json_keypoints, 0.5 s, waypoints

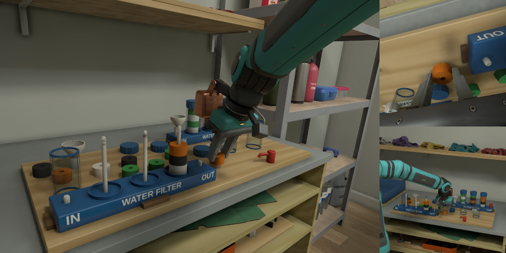R 508 -269 53, 37 -3 -93, 9 100 0, 35. Camera 144 185 267, 70 -67 -25, -68 -73 5
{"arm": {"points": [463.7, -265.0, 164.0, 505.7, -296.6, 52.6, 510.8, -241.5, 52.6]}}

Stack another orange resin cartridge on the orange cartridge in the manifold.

{"arm": {"points": [457.7, -148.1, 291.1, 500.0, -176.6, 179.7, 504.5, -127.5, 179.8]}}
